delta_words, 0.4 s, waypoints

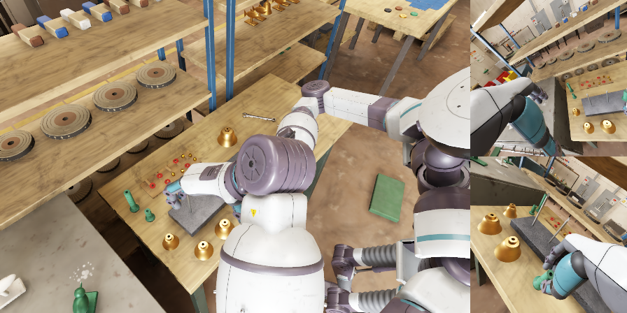R 67 927 571, 0 100 0, -93 0 35, 24, tips 22 36 153, 33 80 155, 9 80 155. L -38 532 300, 0 100 0, 94 0 -34, 119, tips 21 14 152, 30 -130 154, 6 -130 154. Base. Camera 992, 2 77 64, 100 -3 0

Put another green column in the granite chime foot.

R down 3 near 1 tipaway 0 close 10t500501500i500489500m500492500 L right 0 B500500500
